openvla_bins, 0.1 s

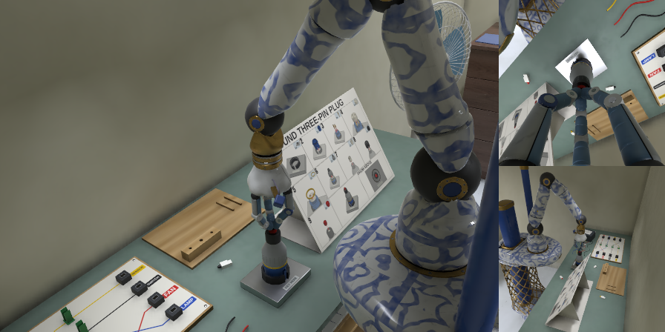R 48 121 1004, 8 85 51, -94 -11 32, 0, tips 0 -8 147, 6 2 146, -7 2 146. Base. Camera 795, -8 -86 -51

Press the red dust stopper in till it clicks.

128 125 126 128 128 128 0 128 128 128 128 128 128 128 128 128 128 128 128
